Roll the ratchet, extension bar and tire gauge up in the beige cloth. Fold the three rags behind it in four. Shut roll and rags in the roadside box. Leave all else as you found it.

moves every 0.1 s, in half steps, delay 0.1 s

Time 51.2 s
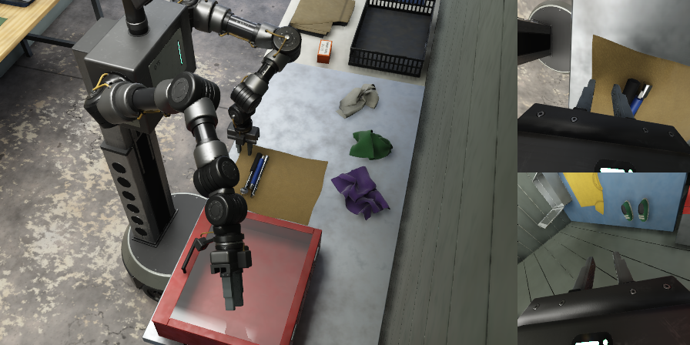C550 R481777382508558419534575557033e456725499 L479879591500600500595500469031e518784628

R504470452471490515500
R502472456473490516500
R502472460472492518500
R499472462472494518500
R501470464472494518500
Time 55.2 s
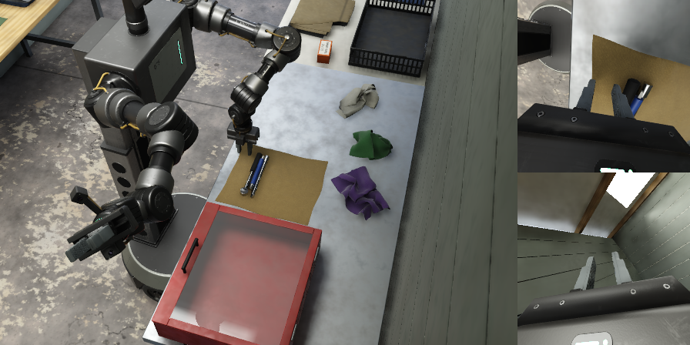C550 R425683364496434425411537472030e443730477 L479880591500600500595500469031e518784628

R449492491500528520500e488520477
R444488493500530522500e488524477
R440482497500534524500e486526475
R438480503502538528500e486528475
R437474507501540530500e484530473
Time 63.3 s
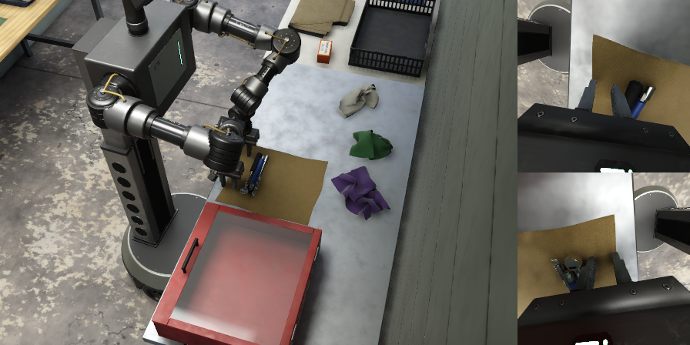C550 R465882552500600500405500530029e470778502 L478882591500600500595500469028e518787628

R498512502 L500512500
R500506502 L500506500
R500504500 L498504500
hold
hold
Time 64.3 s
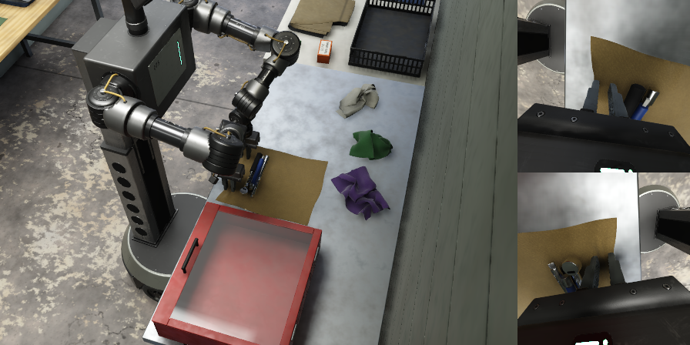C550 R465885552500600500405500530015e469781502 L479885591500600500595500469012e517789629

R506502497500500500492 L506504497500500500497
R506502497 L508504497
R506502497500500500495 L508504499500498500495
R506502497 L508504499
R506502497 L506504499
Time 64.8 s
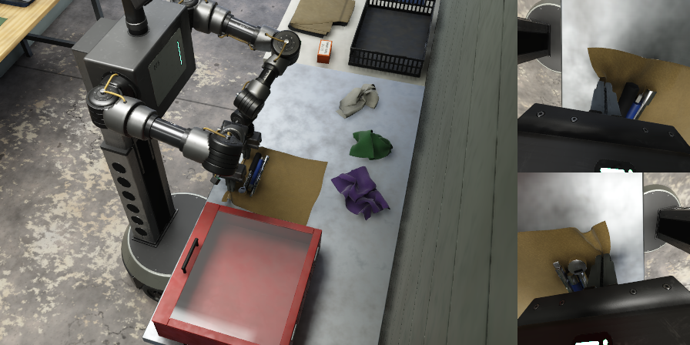C550 R467885551500600500405500530002e469781501 L480885590500600500595500470002e518789629

hold
hold
hold
R502498498 L502498500
R502492498 L504492500
R502484498 L504484498
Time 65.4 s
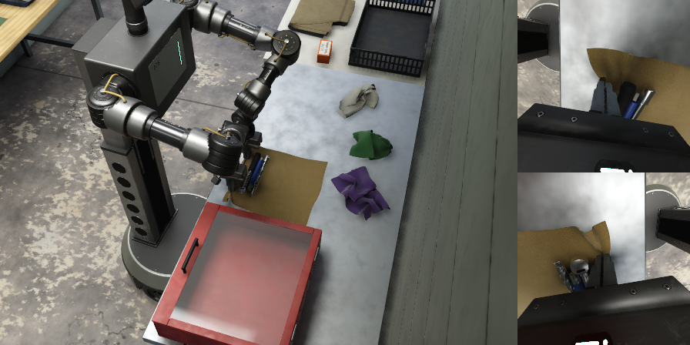C550 R468885551500600500405500530002e469781501 L481885590500600500595500470002e518789630

R502480498502500502500 L502480498500502502500
R504478498501500506500 L504480498501500506500
R508480497503500510500 L506480499503500508500
R510482497503500510500 L510482499503500508500
R510486497503500508500e499480494 L510484497503500508500
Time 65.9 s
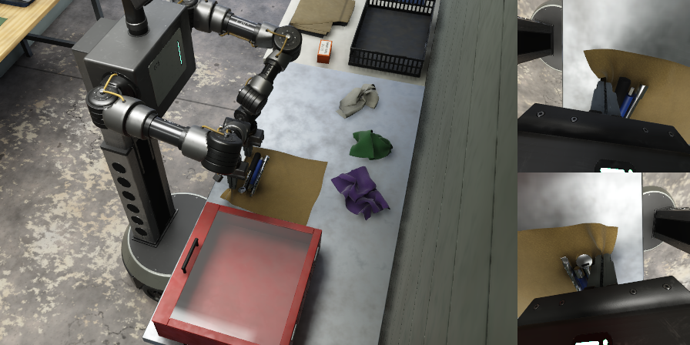C550 R469880551496600502405496530002e469776499 L482880589496600501595504469002e519785631

R508488497 L506488497
R504492496500500502500 L504492498502500502500
R502496498500500502500
hold
hold
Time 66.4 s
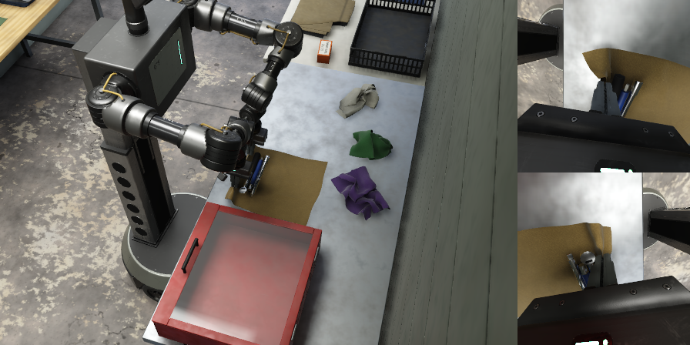C550 R471878550492600503405491530002e469773498 L484878589492600503595508469002e520783632

hold
R498500500
L500500500500500502500
R502498498502500504500 L502498500501500506500
R506494497503500510500 L506494499505500510500
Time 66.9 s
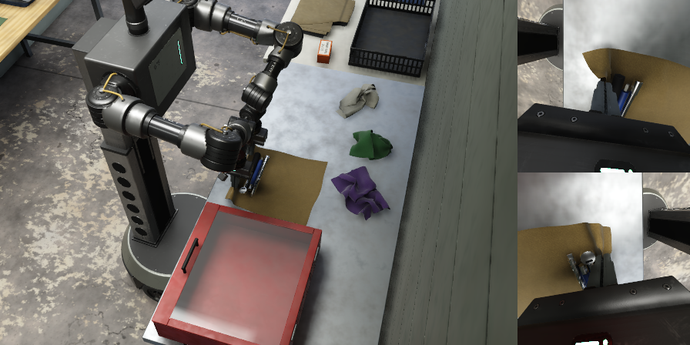C550 R471878550492600503405491530002e469773498 L484878589492600503595509469002e520783632

R512490495504500518500 L512490497507500517500
R517488493508500525500 L516488495508500523500
R519490494508500527500 L518490496510500527500e502490502
R519494494508500527500 L521494494510500527500e499494494
R519496494510500527500 L519496494510500527500e495500486
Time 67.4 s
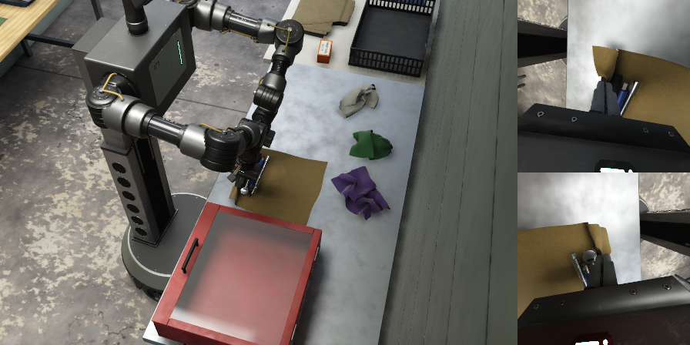C550 R474875549475596509408474529002e468772498 L487875588475597509592526470002e520781634

R519498494510500527500 L516498495510500527500
R517500493508500529500 L516500495510500527500
R517502493508500529500 L519500494510500527500
R519502494508500527500 L519502494510500527500e476504452
R519504494508500525500 L518504496510500525500e473500439
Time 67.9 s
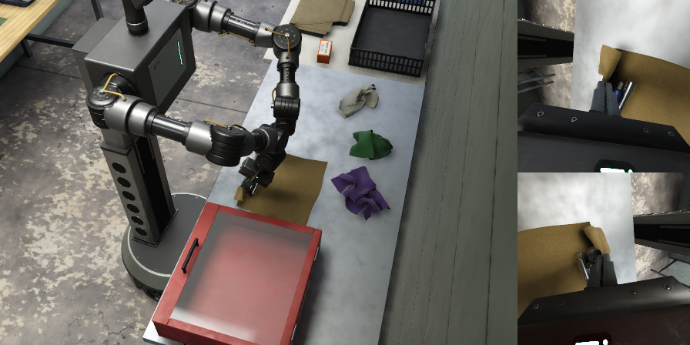C550 R479875547452586517418449526002e472776506 L492875586452586517582551474002e518783627

R513504493506500519500 L514504495506500519500e474500450
R508502497505500512500 L510502495505500512500
R506500499 L506500499
R502502500500498502500
L500500500500500500500
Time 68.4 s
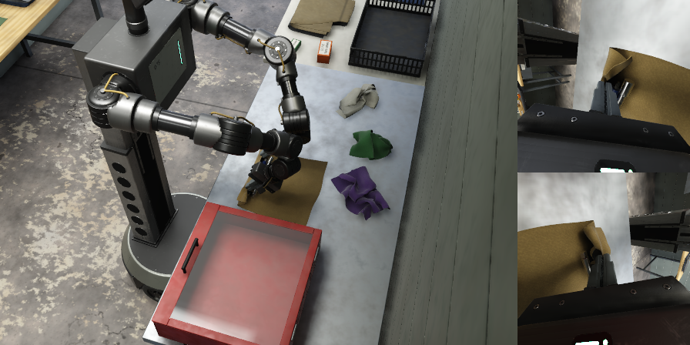C550 R482876546440577522427436523002e475780518 L495876585440577521573564477002e512783615

L500500500
hold
hold
hold
Le502488498
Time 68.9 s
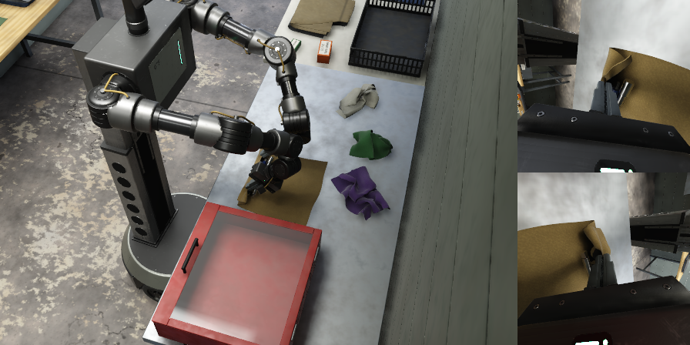C550 R483876546439577521427436522002e475780519 L495876585440577521573564477002e512784615

hold
R504498496 L506498499
R510498495498500498500 L512500497500500498500
R517500493 L519500494498500496500
R521502494498500496500 L523500492498500496500
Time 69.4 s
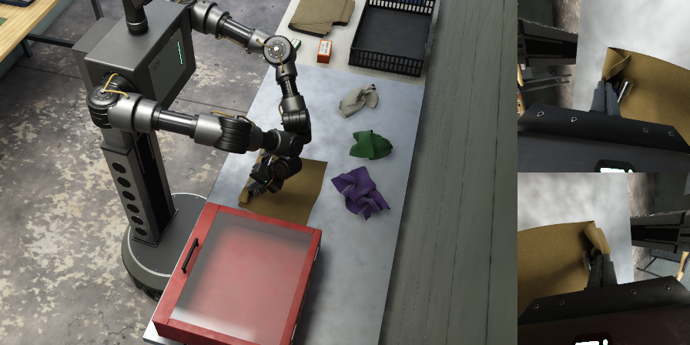C550 R484876545440577521426436523002e475780519 L497876584440577521574564477002e512782614

R523502492498500496500 L527500492498500496500
R525500490499500494500 L525502492498500496500
R525502492498500496500 L525502492499500494500
R525502492498500496500 L525502492
R523504492498500496500 L525502492498500496500
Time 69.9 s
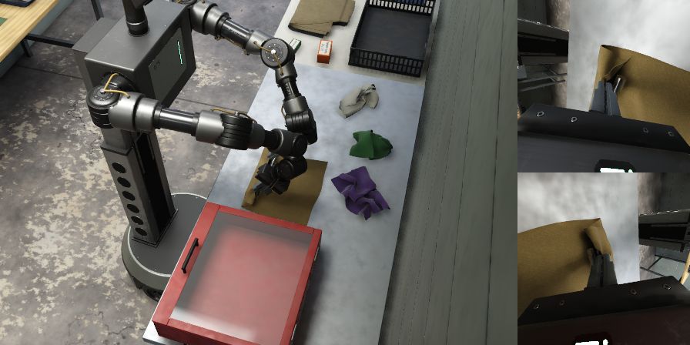C550 R490876543443580520424440524002e476781523 L503876582443580519576560476002e510782611

R521502492498500496500 L523504492498500496500
R517502493 L519504494
R512502495498500498500 L512502495500500498500e495494492
L506500499e502488500
R502500500 Le502494502
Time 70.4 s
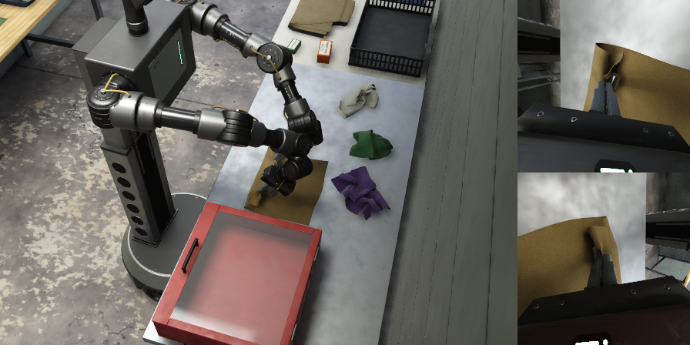C550 R495877542445581519422442524002e476782528 L508877580445582519578558476002e507782607

hold
hold
R504502496500500498500 L504504498500500498500
R508506497498500496500 L510506497498500496500
R510508495498500496500 L512508497498500496500
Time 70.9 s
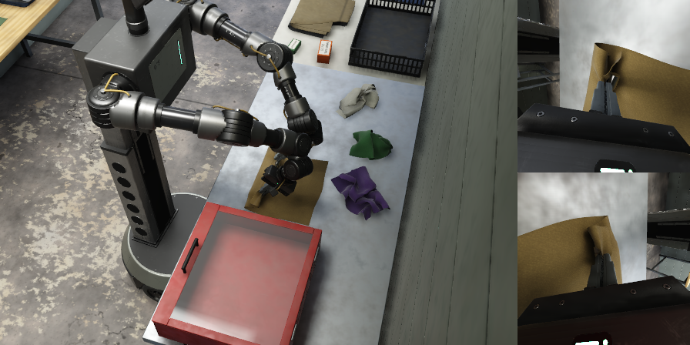C550 R495877541446582519422443525002e476782528 L509877580446582519578557476002e508782608

R510508497498498496510 L510508497498500496510
R508506499498500498505 L506506499498500496505
R504504498498500498507 L504502498500500498508
L502502500
R500502498500500500509 L500504498500502500504
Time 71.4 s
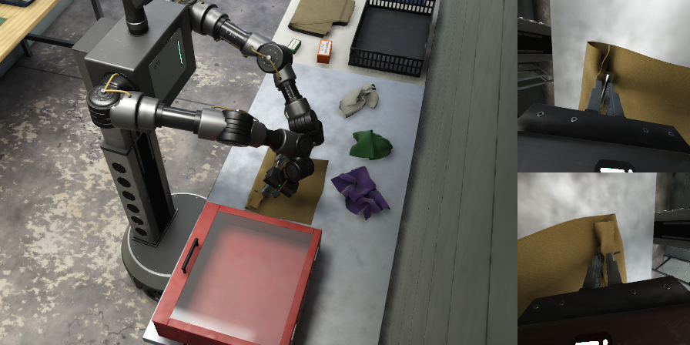C550 R498879541448584518420445525005e476784529 L511879579448584517580554475009e507783607

R502502498
R502504500 L502502500500500500500
Re499512508 L502502500
R502502500 L502502500e502494502
R506504499500500496500 L506506499498500498500
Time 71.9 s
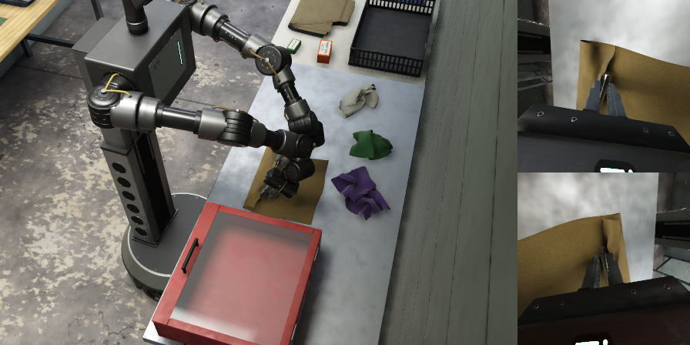C550 R498879540448584518420445525014e476785530 L512879579448584518580554475013e506784606

R514508495499500494503 L514508495499500494503
R523510492497500490500 L523510492497500488500
R529510491495500486504 L529510489495500484505
R533508489494500479500 L533506489492500481500
R531504489492500477505 L533502489492500477505e514490521
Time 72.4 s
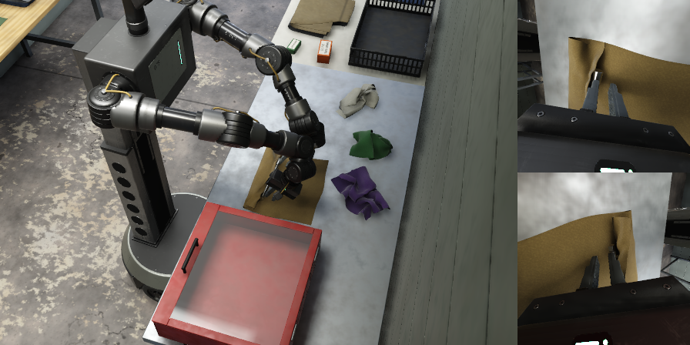C550 R502881539455588516416452526018e476786530 L516881578455588516584548473018e507783607

R529492489490500473500 L531492491490500473500e527484535
R527482492490500473503 L525482492490500473503e532476545
R523474494492500475500 L521474494492500475500
R516474495494500479500 L516476495494500479500
R510478497495500484500 L510480495493500485500
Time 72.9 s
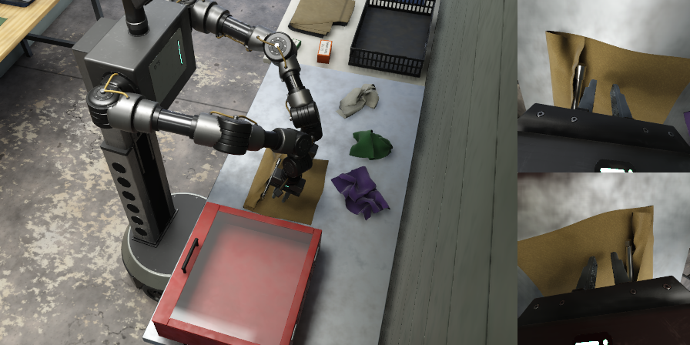C550 R510879536475596509408474529026e475779517 L523879575476597509592526470026e513778616

R508486499497500490500 L506486497495500490500
R504494498 L504492498
R502496500500500498503
hold
R498500500
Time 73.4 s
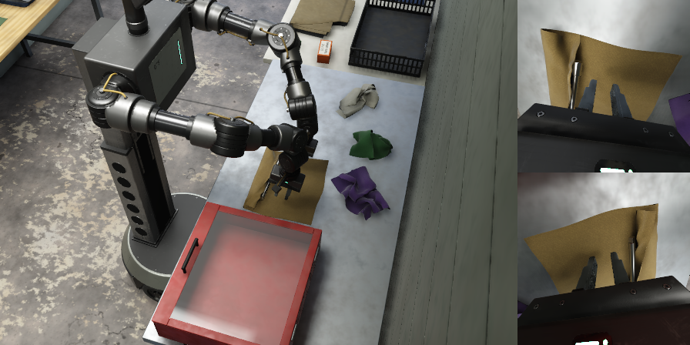C550 R512876536484598506406483530026e474774511 L525876574484599505594517470026e515774620

hold
hold
hold
hold
R482496502500500500492 L480494496500500500495
R463490507498500498479 L459488490500500498482
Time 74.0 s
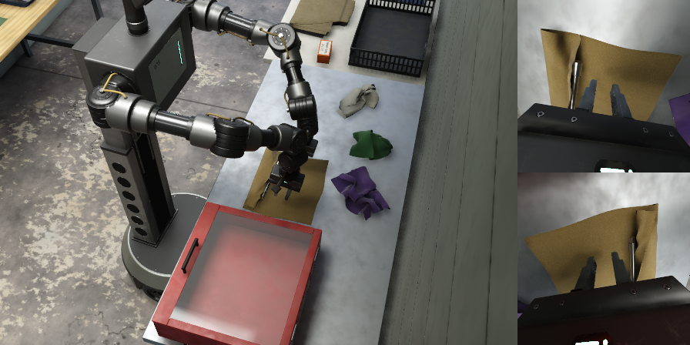C550 R511876536484598506406483530029e474774511 L525876574484599505594517470026e515774620

R443484509498500496500 L437482486500500496500
R431484512498500496479 L423482489498500496479
R431492514 L420490499498500496500
R440502517500500498500 L429500512
R454516516 L442512517
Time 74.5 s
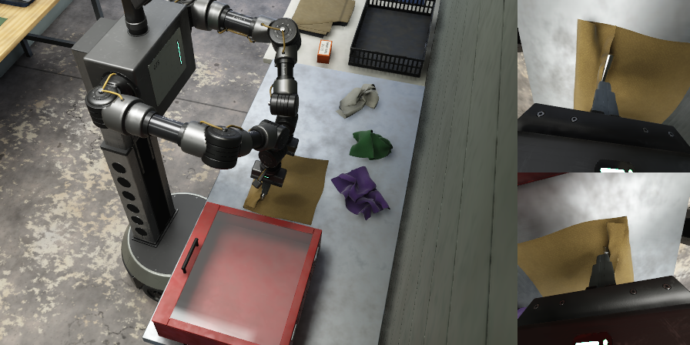C550 R496873539487599505406486530000e469771500 L507872573487599505594514469000e517771622

R469524513 L454520516
R483526507 L473524508
R494522501 L492522503e498514496
R498516500 L498518500e496506496
R500510500 L500512500
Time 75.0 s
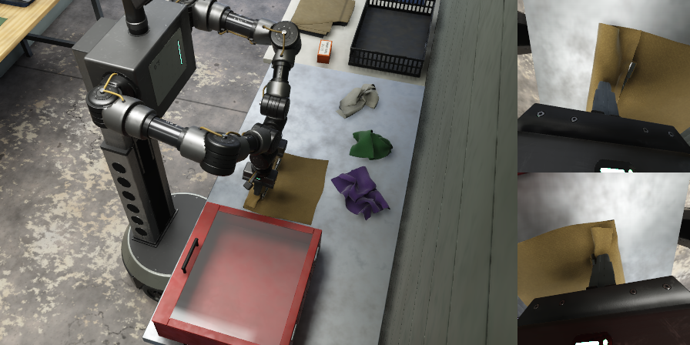C550 R490879541487599505406486530000e468776497 L500877576487599505594514470000e517775623

R504506498 L506508499
R508504497 L512506497
R512500495 L519502494
R517502493 L521502492
R521502494 L523504492
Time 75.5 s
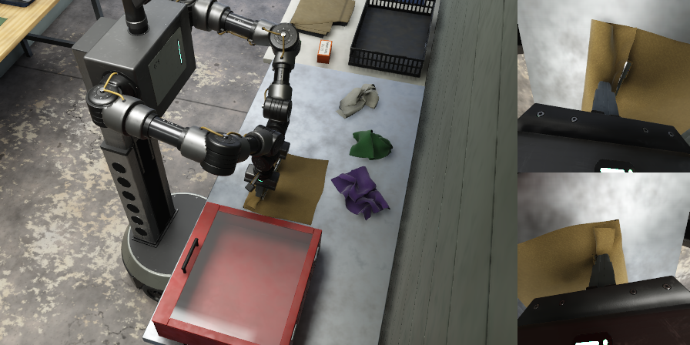C550 R492880540487599505406486530000e468777498 L502879574487599505594514469000e516776622

R521502494 L523504492
R523504494 L523502492
R523504492 L523502492
R523504492 L523502492
R523504494 L523502494
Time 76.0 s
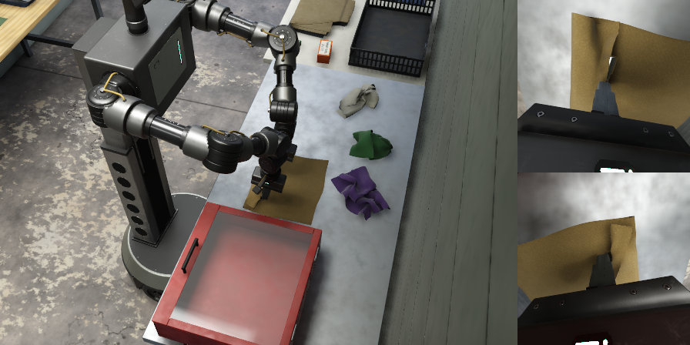C550 R498881538487599505406486530000e469777501 L508880572486599505594514469000e515777620

R523504494 L525502494498500498500
R523500492498500498500 L525500492
R521498492498500496500 L525496492498500496500
R521494494499500494500 L523494492499500494500
R519494494499500494500 L521492492
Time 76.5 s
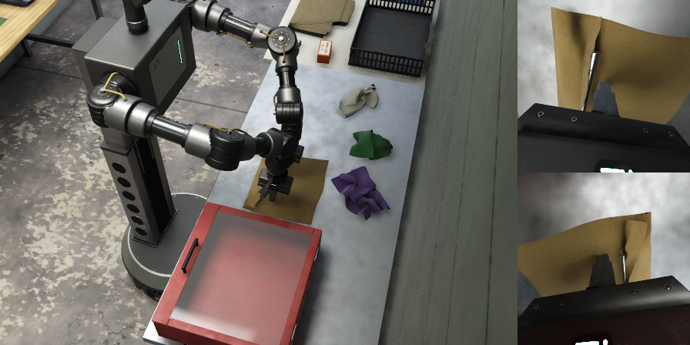C550 R504881536488599504405488530000e470778503 L515880570489599503594512469000e515777619

R516492495498500496500 L519492492498500496500
R512494495498500498500 L516492495
R510494497498500498510 L514494497500500496510
R514492497498500496507 L518492500500500496507
R522488496498500496514 L526490502498500496514
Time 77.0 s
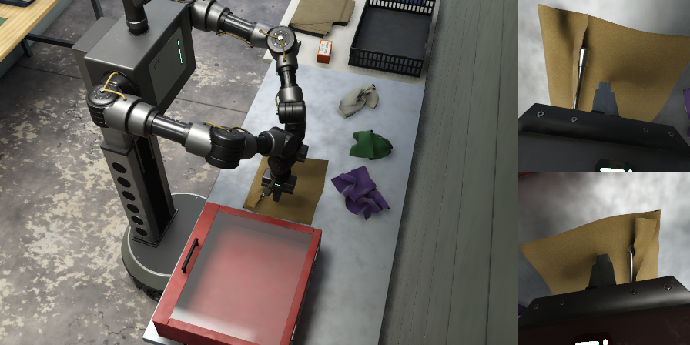C550 R508879535492600503405491530006e471777504 L519878569492600503595509469000e514776618

R533484495499500494500 L538488507497500494500
R541480494499500492517 L545486510497500492517
R543480494499500492500 L549484510497500492500
R539482493497500494504 L545486508499500494504
R531486493497500494500 L536488507498500496500e504486504
